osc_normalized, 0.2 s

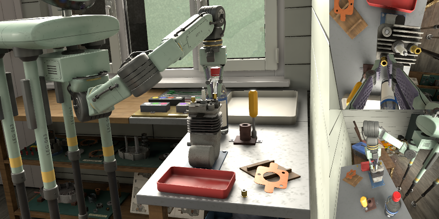R 557 262 236, 0 0 -100, -88 -47 0, 14. Base. Camera 1313 -813 536, -65 71 -26, 75 66 -8

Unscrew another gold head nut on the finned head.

[-0.009, -0.009, 0.004, -0.004, -0.003, 0.665, 0.86, 0.000, 0.000, 0.000]
